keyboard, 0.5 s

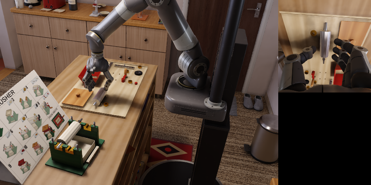R -188 773 1280, 0 100 0, -98 0 22, 54, tips 0 -40 176, 30 38 178, 0 38 178, -30 38 178. Base. Camera 877, 2 53 85, 100 -4 0

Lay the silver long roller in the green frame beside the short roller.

> d1 f16 w10 x1
